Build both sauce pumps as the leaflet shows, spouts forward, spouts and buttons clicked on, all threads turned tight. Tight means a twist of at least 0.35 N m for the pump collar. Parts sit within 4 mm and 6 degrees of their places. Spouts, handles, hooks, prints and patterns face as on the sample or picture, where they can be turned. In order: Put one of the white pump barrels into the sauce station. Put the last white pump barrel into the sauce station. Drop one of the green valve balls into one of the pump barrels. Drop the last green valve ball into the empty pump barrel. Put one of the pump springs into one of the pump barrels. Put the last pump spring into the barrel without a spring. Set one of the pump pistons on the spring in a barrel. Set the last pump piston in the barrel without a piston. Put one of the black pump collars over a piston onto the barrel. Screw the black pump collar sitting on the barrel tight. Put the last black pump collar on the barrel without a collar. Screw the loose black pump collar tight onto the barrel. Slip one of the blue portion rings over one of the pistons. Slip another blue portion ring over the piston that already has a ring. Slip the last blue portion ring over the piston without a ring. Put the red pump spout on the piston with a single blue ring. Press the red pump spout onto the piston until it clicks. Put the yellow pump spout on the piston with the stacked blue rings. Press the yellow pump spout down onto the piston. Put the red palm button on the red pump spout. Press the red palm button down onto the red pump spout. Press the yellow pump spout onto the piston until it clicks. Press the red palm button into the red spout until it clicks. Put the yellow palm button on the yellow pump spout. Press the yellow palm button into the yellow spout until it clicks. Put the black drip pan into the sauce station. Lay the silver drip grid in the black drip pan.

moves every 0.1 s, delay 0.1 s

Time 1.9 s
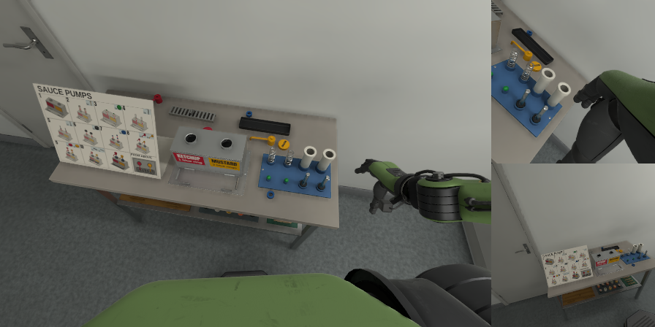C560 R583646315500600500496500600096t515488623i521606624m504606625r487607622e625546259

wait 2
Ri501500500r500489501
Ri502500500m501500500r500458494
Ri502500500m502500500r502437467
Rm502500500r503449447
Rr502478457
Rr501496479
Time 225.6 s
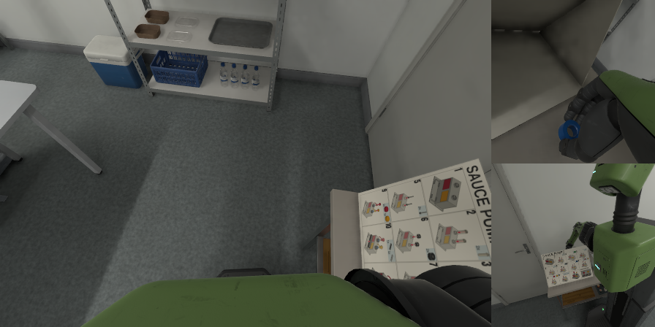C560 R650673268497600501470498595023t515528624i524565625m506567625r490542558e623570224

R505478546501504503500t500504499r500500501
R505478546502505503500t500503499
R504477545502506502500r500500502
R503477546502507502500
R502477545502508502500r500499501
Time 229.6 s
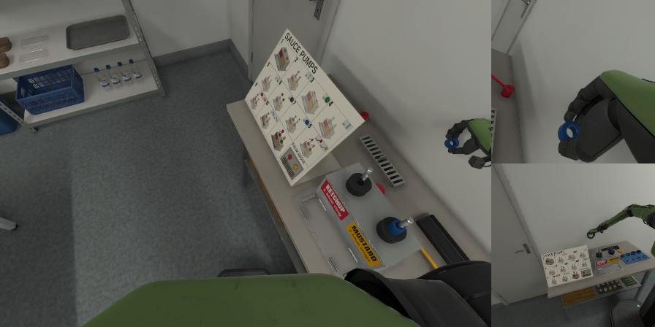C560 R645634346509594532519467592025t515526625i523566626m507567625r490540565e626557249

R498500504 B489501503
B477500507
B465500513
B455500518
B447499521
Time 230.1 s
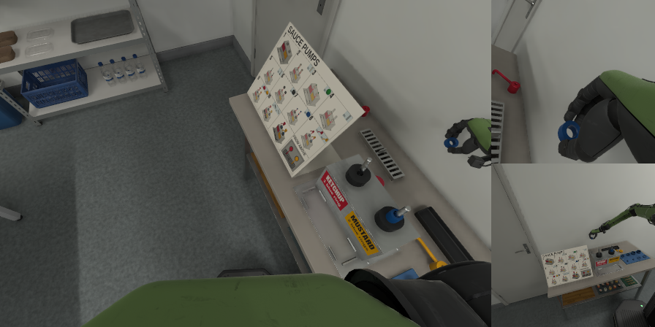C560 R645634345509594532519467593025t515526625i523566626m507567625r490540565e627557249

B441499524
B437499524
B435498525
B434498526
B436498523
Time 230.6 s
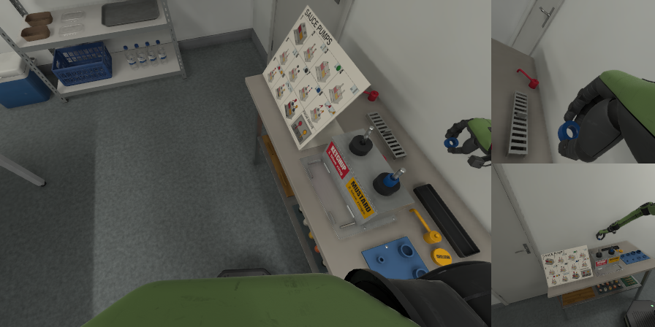C560 R645634345509594532519467592025t515526625i523566626m507567625r490540565e627557249

B440498521
B446499520
B454499516
B463499513
R500501502 B473499509
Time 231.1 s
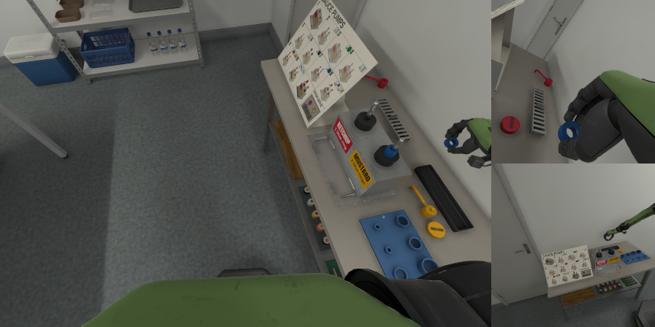C560 R645633346509594532519467592025t515526625i523566626m507567625r490540565e627557248

B484499504
hold
hold
R495503504503503498500 B500500500
R489504506507506497500
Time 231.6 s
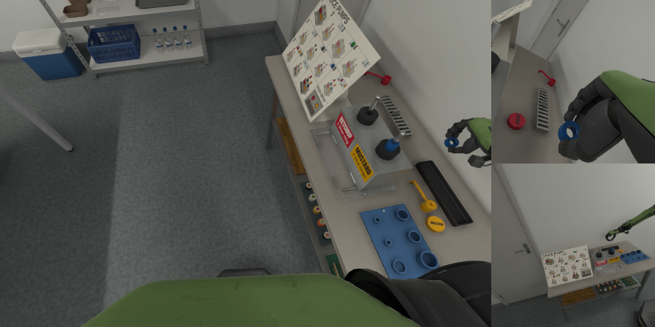C560 R645634345511594533520465592025t515526625i523566626m507567625r490540565e627559245

R483501508509510496500
R478500513508514496500
R472499520506516496500
R468496527503517498500
R465492534499518501500
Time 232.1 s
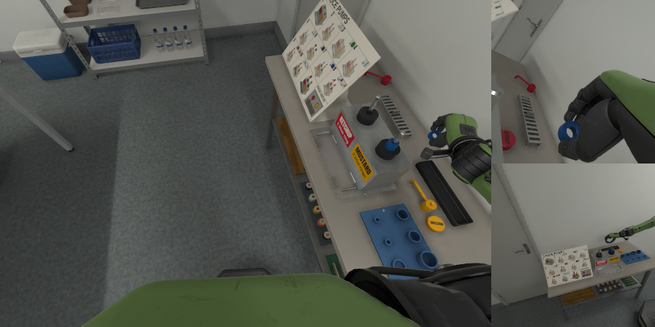C560 R634634353525588540537453580025t515526625i523566626m507567625r490540565e620582241

R464488538494517504500
R465483538490513508500
R469480537489511510500
R473478534488508512500
R475476530488506513500
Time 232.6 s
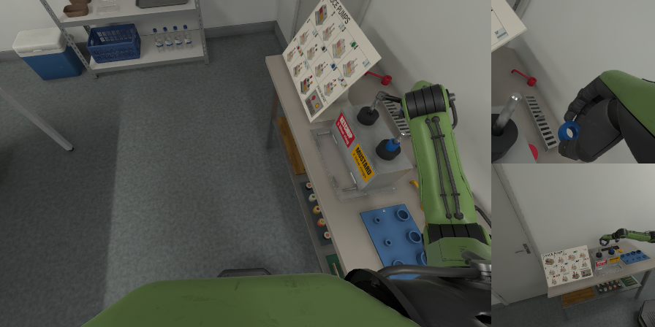C560 R616626372521596520562471573025t515526625i523566626m507567625r490540565e594609269

R476477527489505513500
R477480523491503512500
R482491516493501509500
R488502509496500506500
R495505504
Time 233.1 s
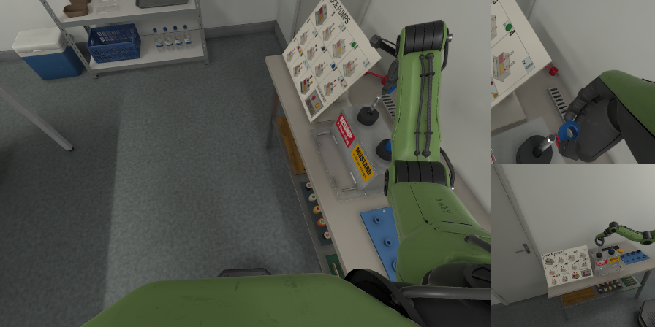C560 R603618384502600501570498572025t515526625i523566626m507567625r490540565e580600296

R499502501500500501500
hold
hold
R499508501
R499516502500499500500
R500518502
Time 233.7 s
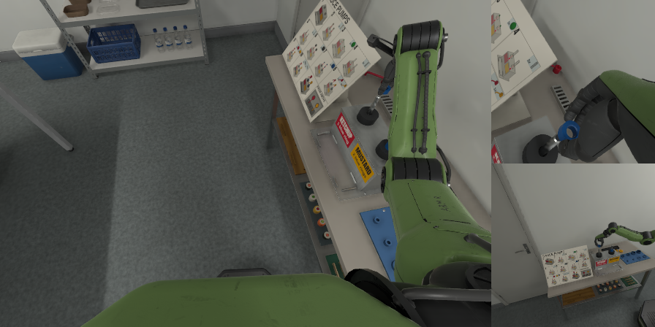C560 R602622385500600501570500572025t515526625i523566626m507567625r490540565e578600298

R500515501500499500500
R501512498500500500500
R502511496500501500500
R502515497
R501519499500499500500
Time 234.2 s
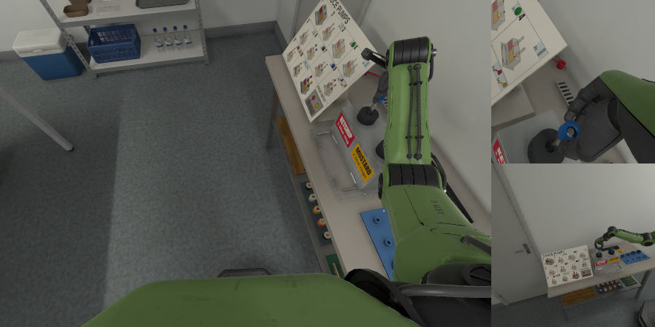C560 R603629384500600500570500572025t515526625i523566626m507567625r490540565e578603295

R500524500
R500528500500498500500
R500525500
R500517500501499500500
R500509500500499500500
